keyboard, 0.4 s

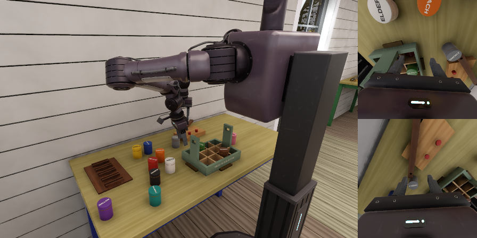R 19 421 1089, 0 100 0, 99 0 -14, 53. L 18 467 898, 20 98 9, -34 -2 94, 68. Base. Camera 575, 0 37 93, 100 0 0

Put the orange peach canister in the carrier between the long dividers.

L> a82 r1 s18 i1 q12 l4
